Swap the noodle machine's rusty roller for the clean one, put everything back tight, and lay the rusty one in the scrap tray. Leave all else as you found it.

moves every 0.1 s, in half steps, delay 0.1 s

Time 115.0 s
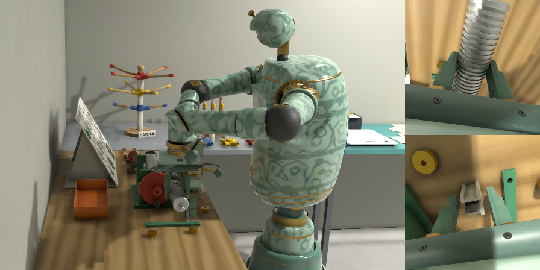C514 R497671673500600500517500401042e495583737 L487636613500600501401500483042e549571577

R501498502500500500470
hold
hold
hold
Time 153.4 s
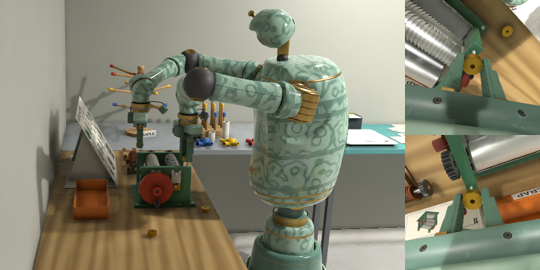C514 R449635737500600500508500400026e489562794 L491635700500600500559500419025e499558631

R506506501 L505506504
R503508500 L504510502
R502510499 L503510500
R502510499 L500510500
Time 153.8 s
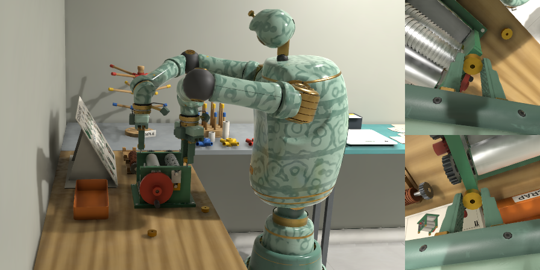C514 R450637737500600500508500400026e490563795 L492637700500600500559500419025e498559632

R500510500 L500510500
R500508500 L500510500
R502506499
hold
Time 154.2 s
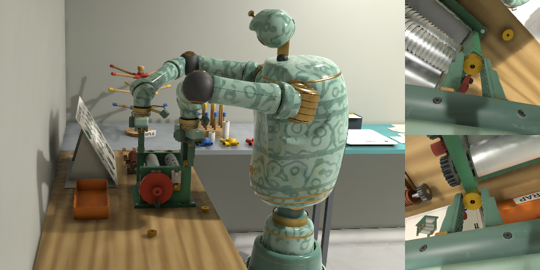C514 R450639737501600500508500400025e489564794 L492639700500600500559500419025e498560632

hold
R501502502498510501500 L501504502500508500500
R501502502498524501500 L501504502500522500500
R501502502500556500500 L501504502500556500500
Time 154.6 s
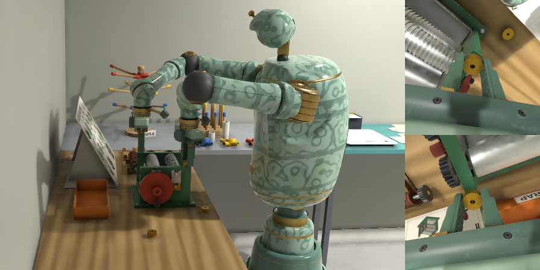C514 R450639737500600500503500400025e489564794 L492639700500600500555500417025e498560632

R500502500500588500500 L500504500500590500500e499536488
R500502500500604500500 L500504500500608500500
R501502502500608500500 L500504500498612501500
R501502502498608501500 L500504500498610501500
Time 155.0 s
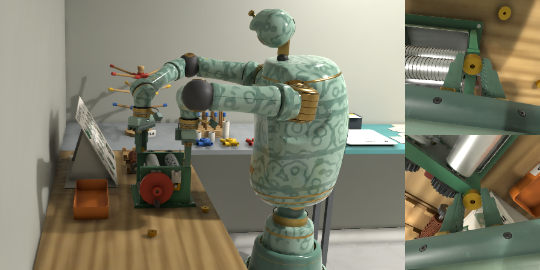C514 R450639737500600500443500418025e489565794 L492639700500600500494500400025e498566630

R501502502498608501500 L500504500500610500500e501540494
R501502502497606500500 L500504500498610501500
R501500502497606500500 L500502500498612501500
R501500502500608500500 L500502500498612501500
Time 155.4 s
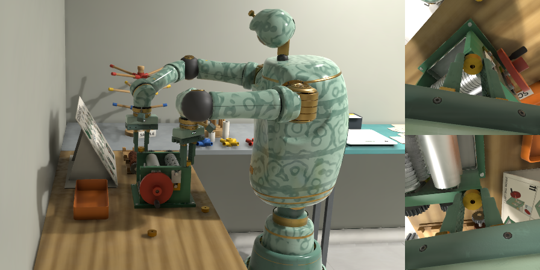C514 R450639737500600500402500481025e489568795 L492639700500600500424500435025e498573629

R501500502500608500500 L500502500500610503500e504540495
R502500503500608500500 L500502500498610501500
R502500503500608500500 L500502500498612501500
R502500503499608498500 L500502500501612502500
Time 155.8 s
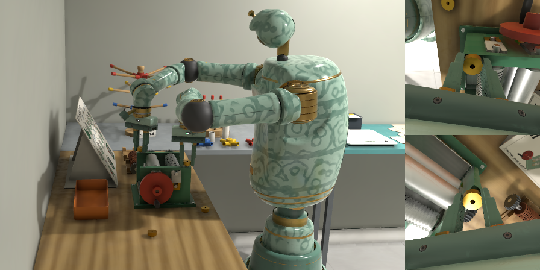C514 R449639737500600500417500556025e489571796 L492639700500600500400500510025e498580629

R503500500497606500500 L500502500501612502500e507542500
R503500500500606500500 L500502500500610503500
R503500500499606498500 L500502500500610503500
R503500500499608498500 L500502500501612502500e508540504
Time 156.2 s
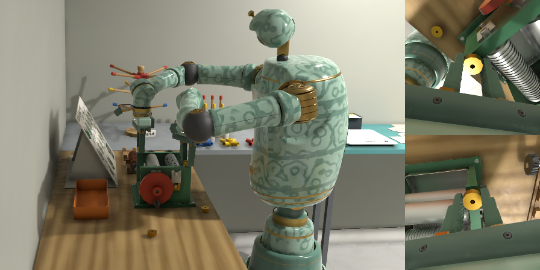C514 R449639737500600500481500598025e489574796 L492639700500600500439500579025e499587629

R503500500499606498500 L500502500500610500500
R503500500499606498500 L500502500501610502500
R503500500499606498500 L500502500501610502500e512542506
R503500500497606500500 L500502500498612501500
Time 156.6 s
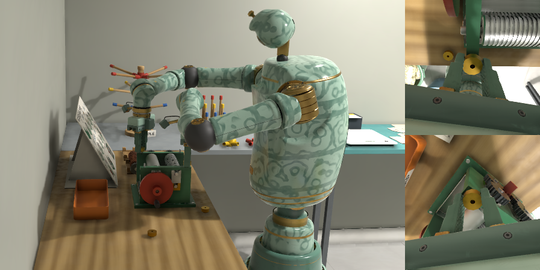C514 R449639737500600501555500583025e490578797 L492639700500600500514500599025e501594629

R503500500497606500500 L500502500500612500500
R502500499497606500500 L500502500500610500500e514540509
R502500499497606500500e504530499 L500502500501610502500
R502500499497606500500 L500502500501610502500e512530509
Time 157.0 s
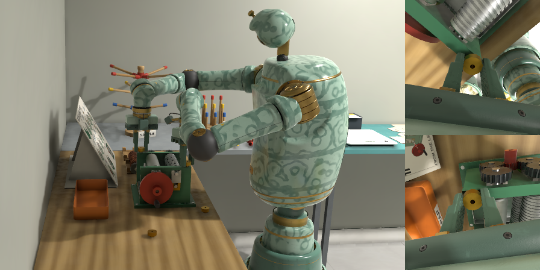C514 R449639737500600500598500520025e490582797 L492639700500600500581500558025e503601631

R502500499498606501500 L500502500500612500500e505516506
R500500500498606501500 L500502500500612500500e502510503
R499500498497598500500 L500502500501604502500
R499500498498562501500 L500502500501566502500
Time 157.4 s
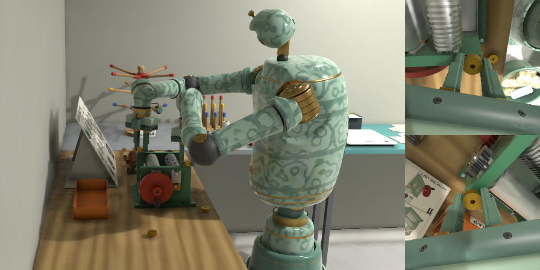C514 R450639737500600500584500445025e491587796 L492639700500600500598500482025e504605633

R499500498498524501500 L500502500501526502500
hold
hold
L500500500500500500500
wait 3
R500500500498484501511 L500500500501486502511
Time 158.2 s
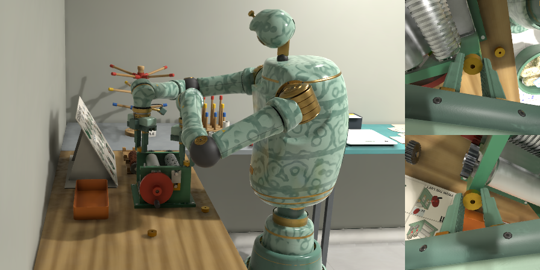C514 R450639737500600500572500430025e491589796 L492639700500600500593500463025e505607633

R499500498498466501500 L500502500501466502500
R499500498500434500500 L500502500500434500500
R499500498500404500500 L500500500500406500500
R500500500498388501500 L499498498500390500500e490468490
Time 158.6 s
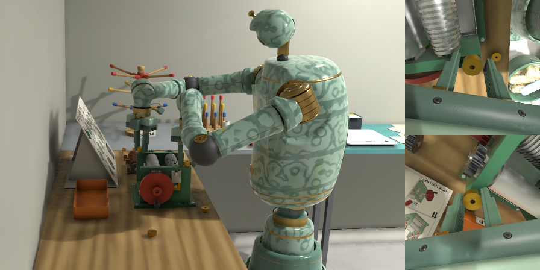C514 R450639737500600500587500451025e491587796 L492639701500600500599500488036e504605632

R500500500498386501500 L500498500500388500500
R502498499501386502500 L501498502500386500500
R503498500501386502500 L503500500501386502500
R502498499500386500500 L502500499503386500500e493470490
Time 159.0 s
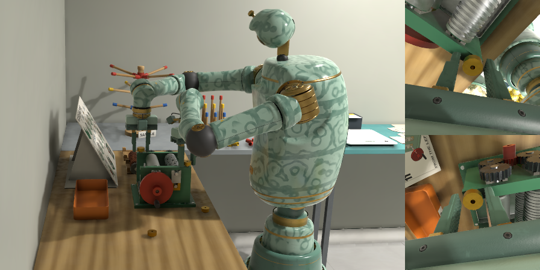C514 R449639737500600500595500530036e490582797 L492639700500600499577500564036e502597630

R500500500500386500500 L502498499502388499500
R500498500501388502500 L500498500500388500500
R501498502501386502500 L500498500500386500500e493466498
R503498500500386500500 L503498500502386499500
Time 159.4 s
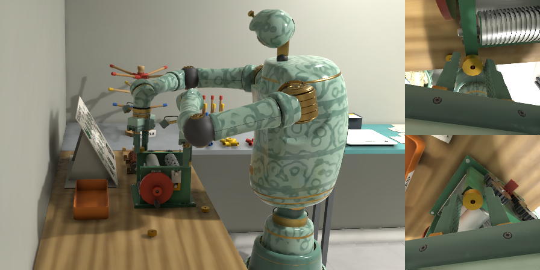C514 R449639737500600500541500591036e490578797 L492639700500600500504500600036e500589629

R502498499500386500500 L503498500502386499500
R500498500500388500500 L500500500500386500500
R501500502500388500500 L500500500500388500500e496470501
R501500502500386500500 L501498502502388499500
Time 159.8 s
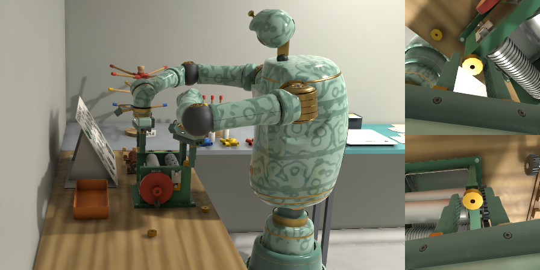C514 R450639737500600500460500592036e489573796 L492639700500600500428500570036e499582628

R502498499501386502500 L503498500502386499500
R502498499501388502500 L502498499500388500500
R502498499500386500500 L502498499500388500500
R501500502500386500500 L500498500502386499500e499472506
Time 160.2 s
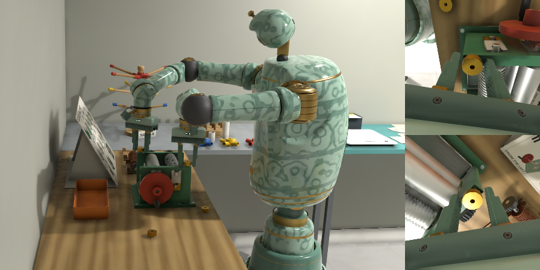C514 R450639737500600500405500532036e489570796 L492639700500600500400500495036e498575629

R500498500500388500500 L500500500502386499500
R502498499500388500500 L502500499500388500500
R502498499500396500478 L503498500500398500478
R503498500500446500500 L501498502502446499500
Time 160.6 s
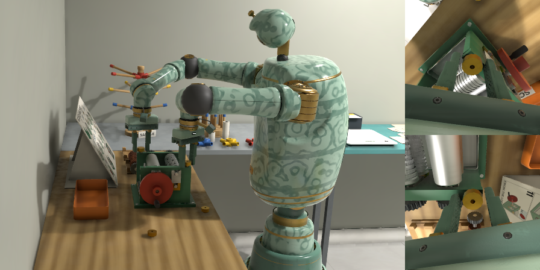C514 R450639737500600500412500452036e489567795 L492640700500600500437500422036e498568630

R501500502500506500500 L500498500500506500500
R501500502500562500500 L500498500500562500500
R501500502500598500500 L500498500500598500500
R501500502500612500500 L500498500500610500500e501540492
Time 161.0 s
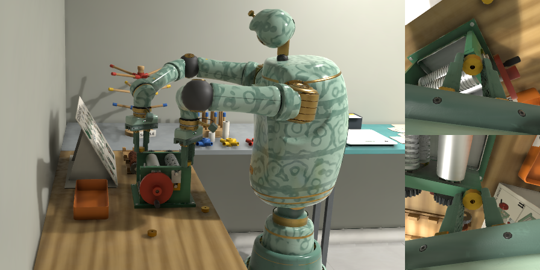C514 R450639737500600500415500447026e489566795 L492639700500600500441500420026e498567630

R501500502500614500500 L500498500500612500500
R501500502500614500500 L500498500498614501500
R501500502499614498500e502524509 L500498500498614501500
R501500502499614498500 L500498500500614500500
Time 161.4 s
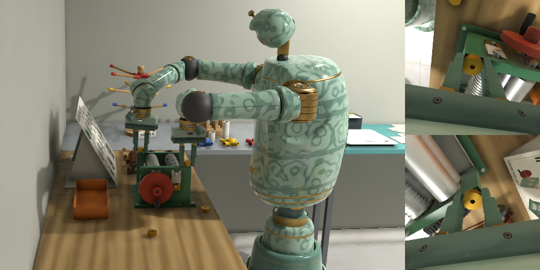C514 R450639737500600500404500526026e489569795 L492639700500600500401500489026e498575629

R503500500499614498500 L500498500500614500500
R503500500500614500500 L500498500500614500500
R503500500500614500500 L500498500500612503500e507538500
R503500500499612498500 L500498500500612503500
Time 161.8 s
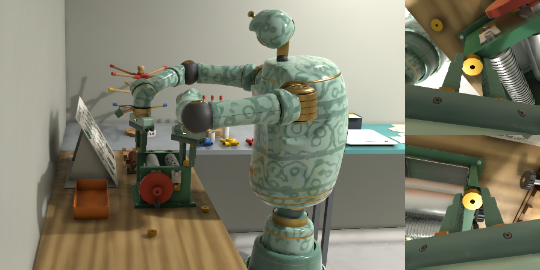C514 R449639737500600500455500589026e489573796 L492639700500600500425500566026e498581628

R503500500499612498500 L500498500500614500500
R503500500499612498500 L500498500500614500500
R503500500499614498500 L500498500500614500500e507538502
R503500500499614498500 L500498500501612502500
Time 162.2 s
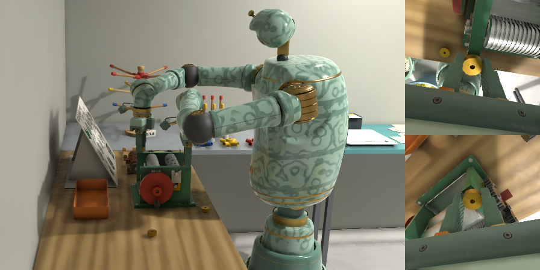C514 R449639737500600500535500594026e490577797 L492639700500600500499500600026e500589629

R503500500498614501500 L500498500501612502500
R503500500498614501500 L500498500501614502500e510536507
R503500500499614498500 L500498500498614501500
R502500499499614498500 L500498500498614501500
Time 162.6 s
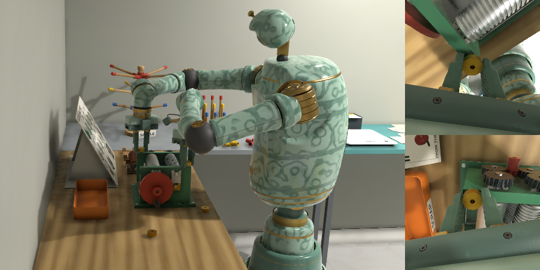C514 R449639737499600500593500536026e490581797 L492639700500600500573500568026e502597630

R502500499499614498500 L500498500500614500500e513538511
R500500500499614498500 L500498500501614502500
R500500500500604500500e505530496 L500498500501606502500
R500500500500566500500 L500498500500568500500
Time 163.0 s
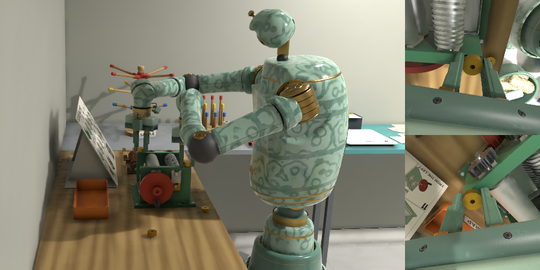C514 R450639737500600500589500455026e491586796 L492639700500600500600500492026e504604632

R500500500500526500500
hold
L500498500500500500500
hold
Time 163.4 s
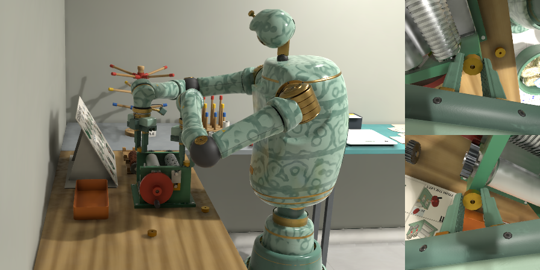C514 R450639737500600500572500431025e491589796 L492639700500600500593500462026e505607633

R500500500500498500511 L500498500500496500510
R500500500500486500500 L500498500500484500500
R500500500500468500500 L500498500500468500500
R502498499500434500500 L503500500500434500500e494484495
R502498499500404500500 L503500500500404500500
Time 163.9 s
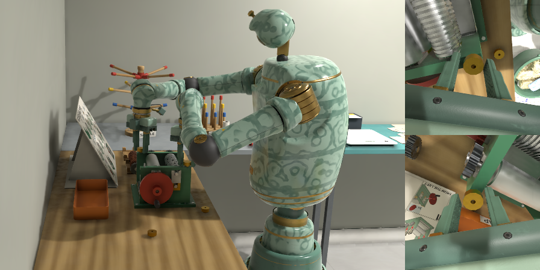C514 R449639737500600500583500444036e491587796 L492639700500600500598500479036e504605632

R502498499500390500500 L502498499500390500500
R500498500500386500500 L500498500500386500500e489464488
R501498502500386500500 L501498502503386500500
R501498502501386502500 L501498502501388502500
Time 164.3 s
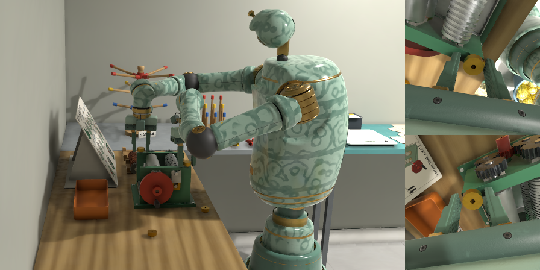C514 R449639737500600500599500510036e490583796 L492639700500600500588500547036e502599630

R502498499500388503500 L502498499500388500500
R502498499500388500500 L502500499502386499500e494468495
R501500502500388500500 L500500500502388499500
R500498500500386500500 L501498502500388500500
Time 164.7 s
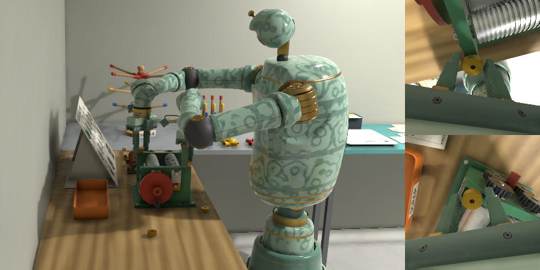C514 R450639737500600500559500581036e490579797 L492639700500600500525500597036e500591629

R500498500501386502500 L503498500500386500500e493468500
R500498500501388502500 L503498500500386500500
R503500500500388500500 L502500499502388499500
R502498499500386500500 L500498500502388499500
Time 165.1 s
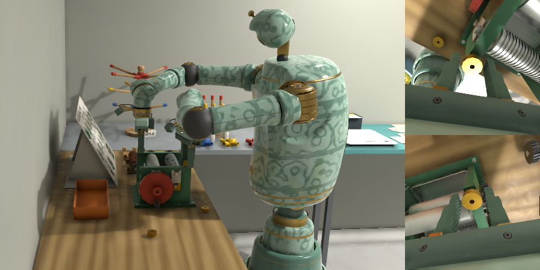C514 R449639737500600500480500598036e490574796 L492640700500600500445500583036e499584629

R502498499500386500500 L500498500500388500500
R502498499500386500500 L501498502500386500500e497470502
R501498502500388500500 L503500500500386500500
R500498500500386500500 L502500499502386499500
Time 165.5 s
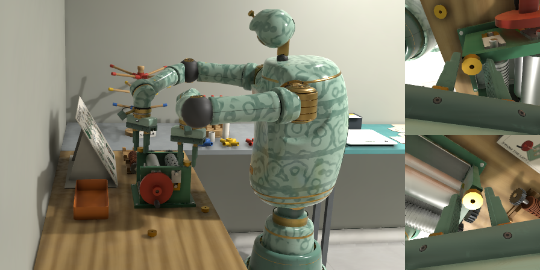C514 R450639737500600500414500551036e489571796 L492639700500600500401500515036e498577629

R502500499501386502500 L502498499502388499500
R502498499501388502500 L502498499500388500500
R503498500500386500500 L501498502500386500500
R501498502500396500478 L501498502500396500478
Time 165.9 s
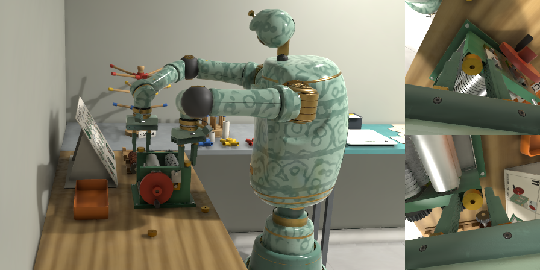C514 R450639737500600500404500471036e489567795 L492640700500600500422500437036e498569630

R501500502500448500500 L500498500500448500500
R503500500500508500500 L503498500502508499500e501512494
R503500500500562500500 L502498499500562500500
R501500502499596498500 L502498499500596500500
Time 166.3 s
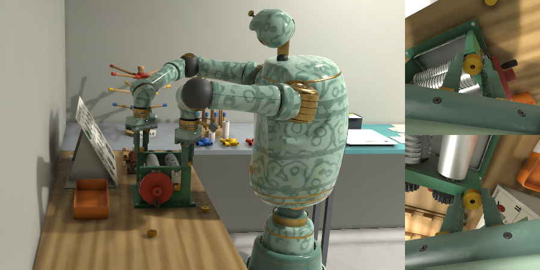C514 R450639737500600500423500436025e489566795 L492640700500600500453500412027e498566631

R501500502499612498500 L502498499500610500500
R501500502499614498500 L500498500500612500500
R501500502499614498500 L502498499500614500500
R503500500499614498500 L502498499500614500500e502540493
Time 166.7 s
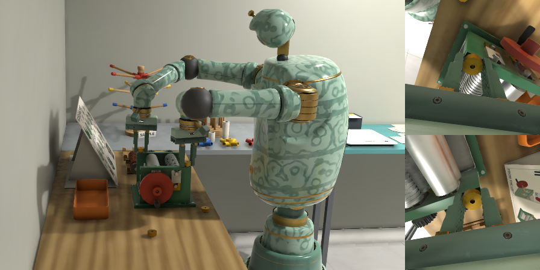C514 R450639737500600500400500506025e489568795 L492640700500600500405500468027e498572629

R503500500499614498500 L500498500498614501500
R503500500499614498500 L500498500498614501500
R503500500497614500500e502526506 L500498500498614501500
R503500500497614500500 L500498500500612500500
